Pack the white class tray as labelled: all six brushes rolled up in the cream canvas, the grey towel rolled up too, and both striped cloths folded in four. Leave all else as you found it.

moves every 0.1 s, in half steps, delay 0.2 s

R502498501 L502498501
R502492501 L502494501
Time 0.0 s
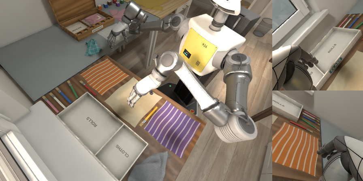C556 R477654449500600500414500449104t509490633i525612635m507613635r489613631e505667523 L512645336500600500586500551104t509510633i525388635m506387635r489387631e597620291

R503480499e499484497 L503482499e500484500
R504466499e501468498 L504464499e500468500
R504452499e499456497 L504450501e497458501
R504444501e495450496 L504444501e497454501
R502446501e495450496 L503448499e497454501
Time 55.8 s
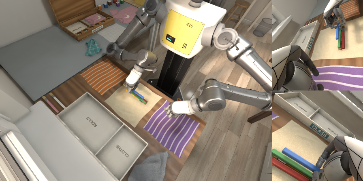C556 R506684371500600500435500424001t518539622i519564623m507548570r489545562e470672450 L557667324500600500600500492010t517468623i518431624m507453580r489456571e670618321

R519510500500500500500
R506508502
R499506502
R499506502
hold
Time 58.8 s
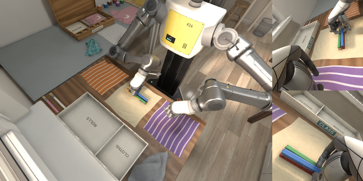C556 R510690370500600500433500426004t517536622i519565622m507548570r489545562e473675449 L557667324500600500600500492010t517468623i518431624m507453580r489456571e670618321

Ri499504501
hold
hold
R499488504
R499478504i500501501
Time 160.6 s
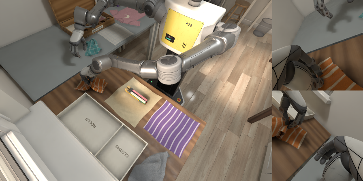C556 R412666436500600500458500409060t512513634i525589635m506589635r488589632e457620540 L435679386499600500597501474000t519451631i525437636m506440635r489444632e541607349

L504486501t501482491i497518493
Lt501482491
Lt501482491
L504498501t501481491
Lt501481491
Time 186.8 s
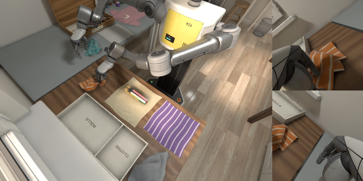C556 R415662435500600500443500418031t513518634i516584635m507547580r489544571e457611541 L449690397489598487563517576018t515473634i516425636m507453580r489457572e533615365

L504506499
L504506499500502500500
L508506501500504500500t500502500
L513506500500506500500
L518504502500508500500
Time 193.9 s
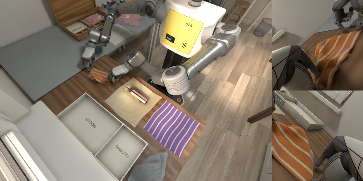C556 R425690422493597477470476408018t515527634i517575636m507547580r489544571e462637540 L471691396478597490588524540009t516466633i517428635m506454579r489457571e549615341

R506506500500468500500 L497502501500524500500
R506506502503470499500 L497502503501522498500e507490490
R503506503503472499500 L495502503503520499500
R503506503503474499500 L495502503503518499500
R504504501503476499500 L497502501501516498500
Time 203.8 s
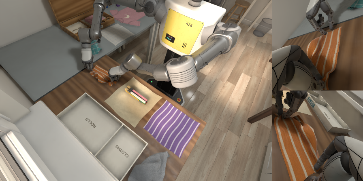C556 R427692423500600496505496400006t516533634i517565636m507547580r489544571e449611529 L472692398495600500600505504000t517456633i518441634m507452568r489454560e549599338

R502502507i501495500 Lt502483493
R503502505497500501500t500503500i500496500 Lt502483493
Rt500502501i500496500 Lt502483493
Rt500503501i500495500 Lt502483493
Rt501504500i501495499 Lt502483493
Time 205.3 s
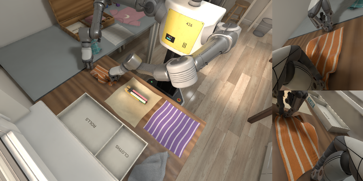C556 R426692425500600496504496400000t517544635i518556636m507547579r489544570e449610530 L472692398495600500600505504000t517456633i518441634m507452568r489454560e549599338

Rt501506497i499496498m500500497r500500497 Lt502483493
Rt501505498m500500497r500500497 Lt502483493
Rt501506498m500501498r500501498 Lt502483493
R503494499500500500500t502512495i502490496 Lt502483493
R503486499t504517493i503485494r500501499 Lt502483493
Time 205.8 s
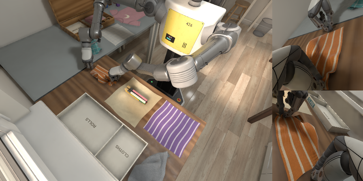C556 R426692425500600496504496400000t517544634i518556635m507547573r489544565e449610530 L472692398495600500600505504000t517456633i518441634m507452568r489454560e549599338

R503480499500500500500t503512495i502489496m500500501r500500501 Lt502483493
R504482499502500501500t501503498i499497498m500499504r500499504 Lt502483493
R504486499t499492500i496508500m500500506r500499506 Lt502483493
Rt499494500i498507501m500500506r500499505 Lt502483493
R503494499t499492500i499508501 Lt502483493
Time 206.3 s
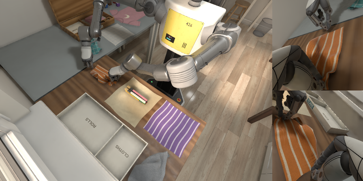C556 R427688425500600497504497400000t518544633i520556635m507547575r489544567e449608530 L472692398496600500600504504000t517456633i518441634m507452568r489454560e549599338

R504494499i499505500 Lt502483493
R506494500t499495501i498505500 Lt502483493
R506494500502502501500 Lt502483493
R506494500t499497501i499503500 Lt502483493
R506496500t500499500i500501500 Lt502483493
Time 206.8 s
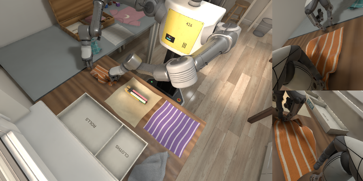C556 R427687425500600497504497400007t516534634i517567636m507547580r489543571e449607530 L472692398496600500600504504000t517456633i518441634m507452568r489454560e549599338

R508496501t499497500i499504500 Lt502483493
R509496499t500499500i500501500 Lt502483493
R509496499t500497500i500504500 Lt502483493
R509496499500502500500t500500499i500501500 Lt502483493
R510496501t499497500i499504500 Lt502483493
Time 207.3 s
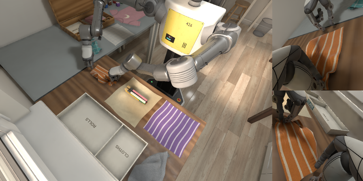C556 R428687425500600497504497400011t515531634i517570636m507547580r489543571e449606530 L472692398496600500600504504000t517456633i518441634m507452568r489454560e549599338

R510498501t500499500i500501500 Lt502483493
R510498501t500496500i500504499 Lt502483493
R513498500503502499500t500499500i500501500 Lt502483493
R513498500t499497500i499504500 Lt502483493
R513498500500502500500 Lt502483493
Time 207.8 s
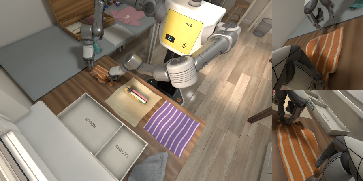C556 R431686425500600498502498400016t515528634i517574635m507547580r489543571e450606531 L472692398496600500600504504000t517456633i518441634m507452568r489454560e549599338

R513498500t499495500i500505500 Lt502483493
R513496500t499493500i500507500 Lt502483493
R511498499t498490500i500510500 Lt502483493
R506498500t499491500i500509500 Lt502483493
Ri500505500 Lt502483493
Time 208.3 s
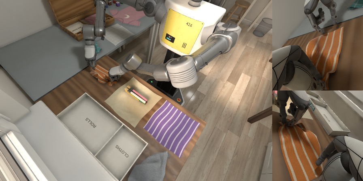C556 R433686425500600498501498400027t514521634i516582636m507547580r489543571e450606531 L472692398496600500600504504000t517456633i518441634m507452568r489454560e549599338

Lt502483493
Lt502483493
Ri500499500 Lt502483493
Lt502483493
Lt502483493
Lt502483493
Lt502483493
Lt502483493
R502498501500502500500t500499500i500499500 Lt502483493
R501500503500514500500 Lt502483493
R499502502500526500500t500506499i500493499m500500499r500500499 Lt502483493
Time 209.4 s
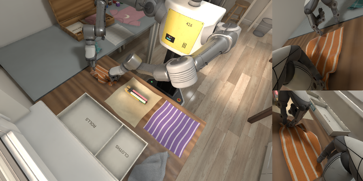C556 R434686425500600498501498400037t513514634i516587636m507547580r489543571e450606531 L472692398496600500600504504000t517456633i518441634m507452568r489454560e549599338

R499504502499532502500t500501500i500498500m499500500r500500501 Lt502483493
R499504504499532502500i500498500r500500501 Lt502483493
R501504503500528500500t500501500i500502500m500500501 Lt502483493
R501506503500526500500t500499500i500500499 Lt502483493
R501508503500522500500t500502500i500500499 Lt502483493
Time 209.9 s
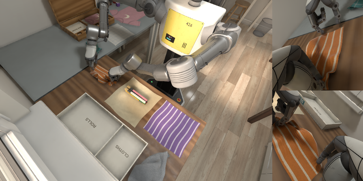C556 R433687425500600498476498403034t513515634i516584636m506547580r489543572e452612535 L472692398496600500600504504000t517456633i518441634m507452568r489454560e549599338

R499506502499516502500t500503500i500495500m500500499r500500499 Lt502483493
R500506500499510502500t500500501i500500501m500499500r500500499 Lt502483493
R502508501500508500500t500501500i500500501m500499500 Lt502483493
R502508501i500502500m500500501r500500501 Lt502483493
R502508501m500501500r500500501 Lt502483493
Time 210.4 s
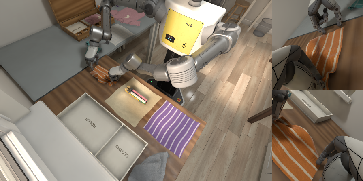C556 R432689426499600498461498408031t513517634i516582636m507547580r489543571e454619536 L472692398496600500600504504000t517456633i518441634m507452568r489454560e549599338

R502508501 Lt502483493
R502508501 Lt502483493
R503506499 Lt502483493
Lt502483493
R504502501 Lt502483493
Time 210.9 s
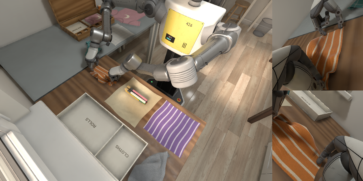C556 R432692426500600498460498408031t513518634i516584635m507547580r489543572e454621535 L472692398495600500600505504000t517456633i518441634m507452568r489454560e549599338

Lt502483493
Lt502483493
Ri500499500 Lt502483493
Rt500501500i500498500 Lt502483493
R503502503t501510499i501490499m500500498r500500498 Lt502483493
R504502506497500501500t501518497i502482497m500500496r500500497 Lt502483493
R504502506t502522496i502479496r500500497 Lt502483493
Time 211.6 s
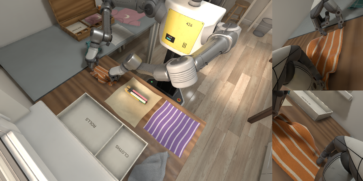C556 R432692426500600498460498408028t513519634i516580635m507547580r489543571e454621536 L472692398495600500600505504000t517456633i518441634m507452568r489454560e549599338

R504502506t501518496i502484496m500500497r500500497 Lt502483493
R504498506t500512497i501489497m500500497r500500497 Lt502483493
R504498506t499506499i500495499m500500497r500500497 Lt502483493
R504498506t499502501i500498501m500500497r500500497 Lt502483493
R504498506499500502500t499501501i500499501m500500497r500501497 Lt502483493
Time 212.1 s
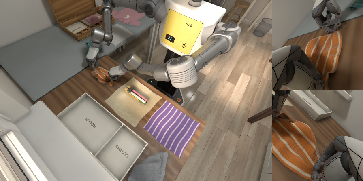C556 R433692428499600497460497408000t518542630i519559631m507547574r489543566e455620537 L472692398496600500600504504000t517456633i518441634m507452568r489454560e549599338

R504498506t499502500m500500497r500501497 Lt502483493
R504498506t499503499i500497499m500500497r500501497 Lt502483493
R504498506t499504499m500501497r500501498 Lt502483493
R504498506t500511496i501490496r500501499 Lt502483493
R504498506498500499500t500512496i501489496r499502499 Lt502483493
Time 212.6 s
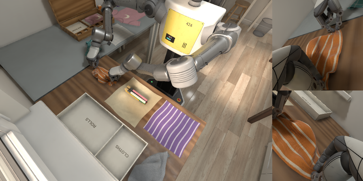C556 R434692429498600497460497408000t517542631i518559632m507548569r489545561e456620539 L472692398496600500600504504000t517456633i518441634m507452568r489454560e549599338

R504498506t500512496i502488496 Lt502483493
R504500506t500513496 Lt502483493
R504500506499500502500t500513495i502487495 Lt502483493
R503498505t501514495 Lt502483493
R503500505t501514495 Lt502483493
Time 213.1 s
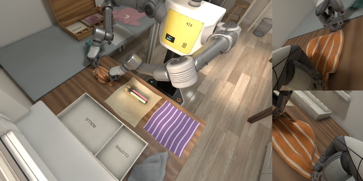C556 R434692431498600496460496408000t517542632i518558633m507548568r488547560e457619540 L472692398495600500600505504000t517456633i518441634m507452568r489454560e549599338

R504500506t501514495i503486495 Lt502483493
Rt501515495 Lt502483493
Rt501515495i502486494 Lt502483493
Rt501515494i501484493 Lt502483493
Rt501515494 Lt502483493
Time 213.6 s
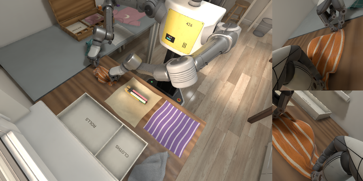C556 R435692432498600496460495408000t517543632i519559634m507548568r488547560e458618541 L472692398495600500600505504000t517456633i518441634m507452568r489454560e549599338

Rt501516494 Lt502483493
Rt501516494 Lt502483493
Rt501516494 Lt502483493
Rt501516494 Lt502483493
Rt501516494 Lt502483493
R502496501t501516494 L503500499500498500500t502483493
R502490501500502500500t501516494 L504494499500496500500t502483493
R502486501t501516494 L504486499500494500500t502483493
R502482501t501516494 L502480501t502483493
R502478501502502501500t501516494 L502476501501496498500t502483493
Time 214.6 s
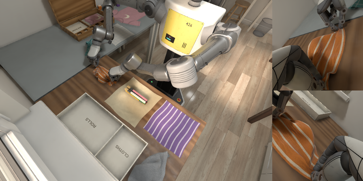C556 R434691432498600496459496409000t517543633i518558634m507548568r488547560e458617541 L472691398496600500600504506000t517456633i518441634m507452568r489454560e550599338

R503478499503502499500t501516494 L503476499501494498500t502483493
R503476499t501516494 L503474499t502483493e495472509
R502474501500502500500t501516494 L504472499498496499500t502483493e495470509
R502472501t501516494 L504470501498496499500t502483493e499476504
R502472501502502501500t501516494 L502466501500496500500t502483493e501474503
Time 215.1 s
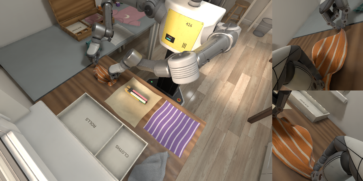C556 R434685431499600497458497409000t517543633i518559634m507548568r488547560e457611541 L472684398497600500599503510000t517456633i518441634m507452568r489454560e549592339

R503468499503502499500t501516494 L503466499501494498500t502483493e501468504
R503466499501502498500t501516494 L503464499t502483493e500466506
R503464499500502500500t501516494 L503460499500496500500t502483493e503464505
R502462501500504500500t501516494 L503460499500496500500t502483493
R500460500t501516494 L503458499500496500500t502483493
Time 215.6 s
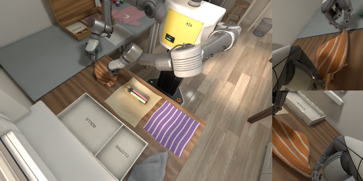C556 R434677431499600498456498410000t517543633i518559634m507548568r488547560e456602540 L472675398497600500599503514000t517456633i518441634m507452568r489454560e550583340

R501458498502502501500t501516494 L503454499500496500500t502483493
R501456498502502501500t501516494 L503452499501496498500t502483493
R501454498500504500500t501516494 L503450499499496497500t502483493
R502452501t501516494 L502448501498496499500t502483493e506452514
R502448501502502501500t501516494 L502446501500496500500t502483493e508452513
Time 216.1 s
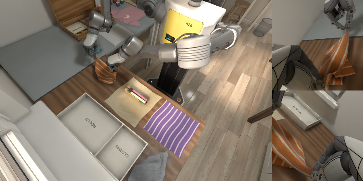C556 R433666431499600498453498412000t517543633i518559634m507548568r488547560e457589538 L472663397499600500598501518000t517456633i518441634m507452568r489454560e552573341

R503446499503502499500t501516494 L503444499500496500500t502483493e511454512
R501446498501504498500t501516494 L503442499501496498500t502483493e513454513
R500444500500504500500t501516494i503483493 L503440499501496498500t502483493e515454513
R500440500500504500500t501516493e528420480 L503438499500496500500t502483493e514454515
R500438500500504500500t501516494 L503434499500496500500t502483493
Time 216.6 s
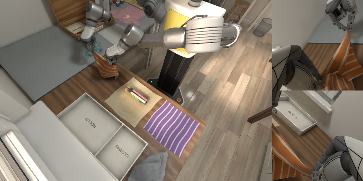C556 R433652430500600499451499413000t517543633i518559634m507548568r488547560e462567533 L472648397499600500598501522000t517456633i518441634m507452568r489454560e556560344

R500438500t501517494 L501432498498496499500t502483493
R501436498502504501500t501517494 L501430498498496499500t502483493
R501434498502504501500t501517493i503483493 L503430499501496498500t502483493
R503454499t501517493i503482493 L503452499t502483493e513470513
Rt501517493 L503480499500498500500t502483493e503486509
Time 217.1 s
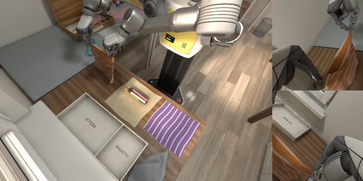C556 R432635429500600500448500415000t517543633i518559634m507548568r488547560e471548528 L472630396500600500597500526000t518456633i518441634m507452568r489454560e561547348

Rt501518493 Lt502483493
Rt502519493 Lt502483493
R504498501500502500500t502519493i504482492 Lt502483493
Rt502519493 Lt502483493
Rt502518493i500481492 L506498500t502483493
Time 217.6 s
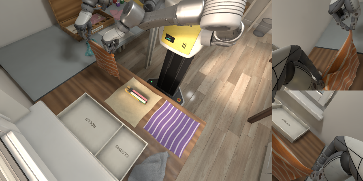C556 R432633429500600500447500415000t517544633i522558635m507548568r488547560e473546528 L471628396500600500596500526000t518456633i518441634m507452568r489454560e562545349

Rt501516493i491487494 L506498500t502483493
Rt501515493i493486493 Lt502483493
Rt502517493i500482491 Lt502483493
Rt502519493 Lt502483493
Rt502519493 Lt502483493
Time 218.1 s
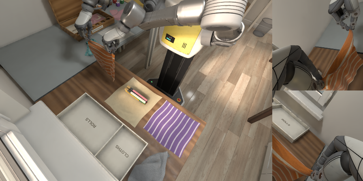C556 R432633429500600500447500415000t517544633i518557635m507548568r488547560e473546528 L472628396500600500596500526000t518456633i518441634m507452568r489454560e562545349

Rt502519493 Lt502483493
Rt502519492 Lt502483493
Rt502519492 Lt502483493
Rt502519492 Lt502483493
Rt502519492 Lt502483493
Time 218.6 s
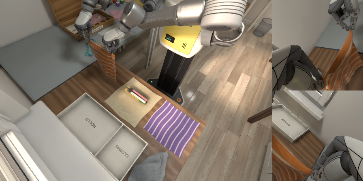C556 R432633429500600500447500415000t518544634i518557635m507548568r488547560e473546528 L472628396500600500596500526000t518456633i518441634m507452568r489454560e562545349

Rt502519492 Lt502483493
Rt502519492 Lt502483493
Rt502519492 Lt502483493
Rt502519492 Lt502483493
Rt502519492 Lt502483493
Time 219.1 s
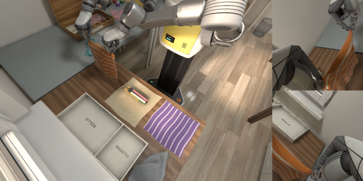C556 R432633429500600500447500415000t518544634i518557635m507548568r488547560e473546528 L472628396500600500596500526000t518456633i518441634m507452568r489454560e562545349

Rt502519493 Lt502483493
Rt502519493 Lt502483493
Rt502519492 Lt502483493
R502500501t502519492 L504500499t502483493
R500512500t502518492 L503512499500498500500t502483493
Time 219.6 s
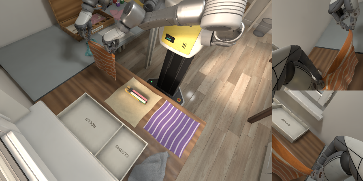C556 R432633429500600500447500415000t518544634i518558635m507548568r488547560e473546528 L472628396500600500596500526000t518456633i518441634m507452568r489454560e562545349

R499524497t502518492 L499524496500496500500t502483493
R497528495t502519492 L496530492500496500500t502483493
R496528494t502519492 L496530492500496500500t502483493
R496528492t502519492 L498528493499494502500t502483493
R496526492t502519492 L497526491t502483493
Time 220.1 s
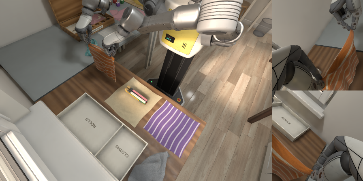C556 R431639428500600500447500415000t518544634i518557635m507548568r488547560e467554528 L471634395500600500596499529000t518456633i518441634m507452568r489454560e560550348

R494526492t502519492 L495528488500496500500t502483493
R493526489t502519492 L494528487500496500500t502483493e485520500
R492526487t502519492 L492526487500496500500t502483493e487516502
R492524487t502519492 L492526485500496500500t502483493
R490524484t502519492 L491526482500496500500t502483493
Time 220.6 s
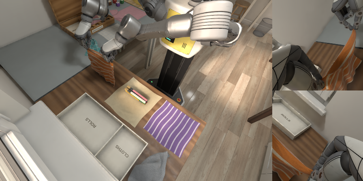C556 R428647425500600500447500415000t518544634i518557635m507548568r488547560e461559525 L468642392500600500594500533000t518456633i518441634m507452568r489454560e556555347

R488526484t502519492 L489524482499496502500t502483493
R485526481t502519492 L487526481499496502500t502483493
R486524479t502519492 L485526481500496500500t502483493
R486524479498502499500t502519492 L484524478500496500500t502483493
R484522478t502519492 L485524476500496500500t502483493
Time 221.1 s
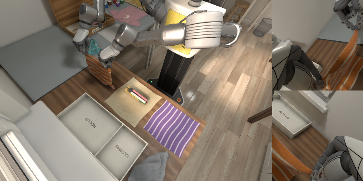C556 R424655420500600500447500415000t518544634i518557635m507548568r488547560e457558514 L464649387500600500593500537000t518456633i518441634m507452568r489454560e553562346

R481522475499502502500t502519492 L483524475t502483493
R481522473499502502500t502519492 L481524475499496502500t502483493e487526500
R480522472500502500500t502519492 L481524473499496502500t502483493e487524502
R478522472500502500500t502519492 L480522470499496502500t502483493e490526499
R478522470499502502500t502519492 L478522470t502483493e487530500
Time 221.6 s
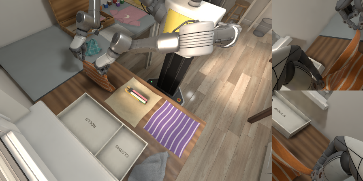C556 R418662413500600500445501416000t518544634i518557635m507548568r488547560e453560504 L458657380500600500592500540000t518456633i518441634m507452568r489454560e551568345

R478522470499504502500t502519492 L477524467500498500500t502483493e487532500
R475520467t502519492 L475522467500496500500t502483493e487530502
R476518469t502519492e489516448 L478520470t502483493e487528502
R487510481t502519492e495508465 L487510481499498502500t502483493
Rt502519492 Lt502483493
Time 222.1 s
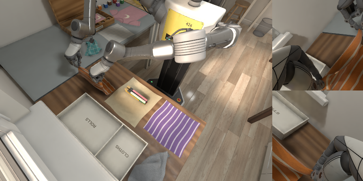C556 R411668404500600501444501417000t518544633i518557635m507548568r488547560e450564491 L451663371501600500591499542000t518456633i518441634m507452568r489454560e548575345

Rt502519492 Lt502483493
Rt502519492 Lt502483493
Rt502519492 Lt502483493
R501498498500502500500t502519492 Lt502483493
Rt502519492 L501500498t502483493
